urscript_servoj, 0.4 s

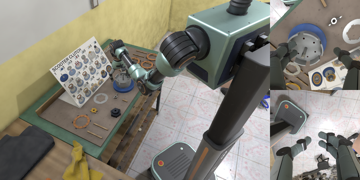R joints -21 20 136 20 -112 66, 286 -278 158, 1 0 -100, 64 -77 1, 16, tips 0 -17 146, 12 16 147, -12 16 147. L joints 24 -2 80 -1 -104 -99, 544 223 122, 0 0 -100, 17 99 0, 86, tips 0 53 145, 12 -51 147, -12 -50 147. Torso joints 891. Base. Camera -291 648 940, 59 -38 -71, -55 -83 -1
servoj([-0.3730, 0.3441, 2.3787, 0.3408, -1.9567, 1.1451]) # right
rq_move(223) # right
set_thumb([0.000, -0.017, 0.146]) # right
set_index([0.012, 0.016, 0.147]) # right
set_middle([-0.012, 0.016, 0.147]) # right
servoj([0.4221, -0.0319, 1.3909, -0.0258, -1.8103, -1.7322]) # left
rq_move(81) # left
set_thumb([0.000, 0.053, 0.145]) # left
set_index([0.012, -0.051, 0.147]) # left
set_middle([-0.012, -0.050, 0.147]) # left
set_torso([0.891])
set_base([0.000, 0.000, 0.0000])

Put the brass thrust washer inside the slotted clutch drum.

servoj([-0.3725, 0.3433, 2.3786, 0.3398, -1.9572, 1.1444]) # right
set_index([0.012, 0.016, 0.146]) # right
set_middle([-0.012, 0.015, 0.147]) # right
servoj([0.3407, 0.1579, 1.4640, 0.1558, -1.8052, -1.9527]) # left
rq_move(136) # left
set_thumb([0.000, 0.042, 0.145]) # left
set_index([0.012, -0.032, 0.147]) # left
set_middle([-0.012, -0.031, 0.147]) # left
